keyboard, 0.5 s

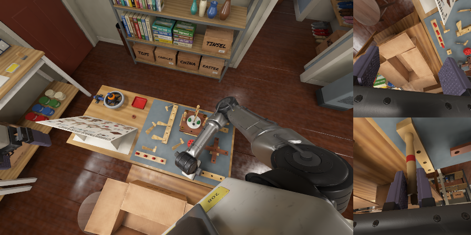R 103 697 -28, 36 91 -22, 51 0 86, 17. L -416 332 37, 0 100 0, 82 0 57, 94. Base. Head -35 68. Camera 834, 0 93 38, 100 0 0

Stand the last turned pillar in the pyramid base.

R> r15 x17
